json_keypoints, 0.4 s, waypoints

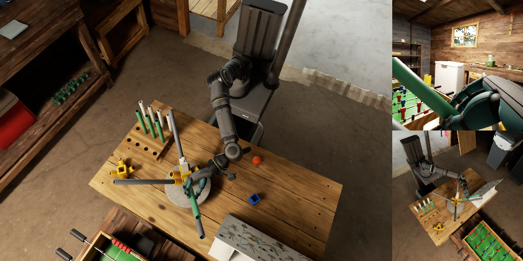R 730 115 1017, 76 10 -65, 38 -87 32, 15, tips 12 24 107, 19 52 105, 3 52 107. Base. Camera 927 273 1918, -42 -27 -87, -49 87 -3
{"arm": {"points": [639.1, 103.5, 1094.4, 723.3, 130.3, 1011.4, 736.8, 99.6, 1022.6], "thumb": [11.6, 24.0, 106.8], "index": [19.0, 51.7, 105.4], "middle": [3.4, 52.2, 107.0]}, "base": [0.0, 0.0, 0.000]}

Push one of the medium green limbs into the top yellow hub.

{"arm": {"points": [637.7, 103.0, 1093.3, 718.6, 136.9, 1007.4, 738.2, 91.9, 1023.8], "thumb": [7.5, 11.0, 104.8], "index": [18.6, 59.7, 104.9], "middle": [3.5, 61.8, 106.5]}, "base": [0.0, 0.2, 0.000]}
